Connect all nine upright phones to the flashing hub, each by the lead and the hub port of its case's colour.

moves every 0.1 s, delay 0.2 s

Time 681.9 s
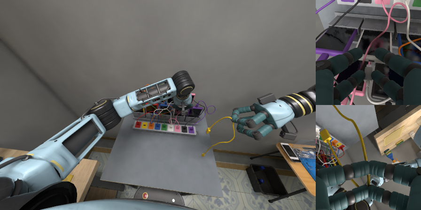C548 R559573294420560494469450419000t519497607i519505608m481505608r481495608e628549226 L534608348519592534402516511015t519516631i519485631m481488630r481512631e453576307

L498501498503503506500
L498502498503502505500
L499503499
L499504499
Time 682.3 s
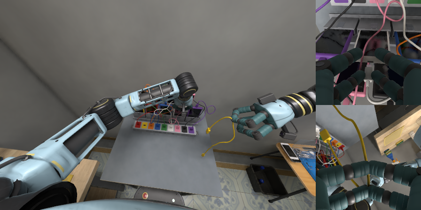C548 R559573294420560494469450419000t519497607i519505608m481505608r481495608e628549226 L534609348513592537402508515015t519516631i519485631m481488630r481512631e454574307

L499505499
L499505499
L499504499
L499503499
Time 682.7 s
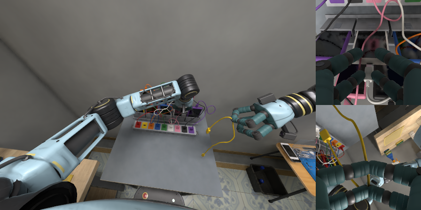C548 R559573294420560494469450419000t519497607i519505608m481505608r481495608e628549226 L534611348512592538401506516015t519516631i519485631m481488630r481512631e455575307

hold
hold
hold
L499500500
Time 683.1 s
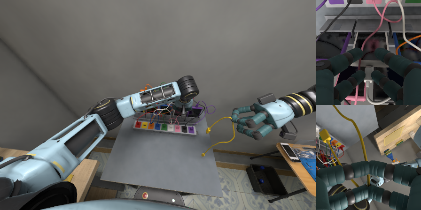C548 R559573295420560494469451419000t519497607i519505608m481505608r481495608e628549226 L534611348512592538401506516015t519516631i519485631m481488630r481512631e455575307

L499498500
L500497500498500501500
L500496501495499501500
L499496501492498502500
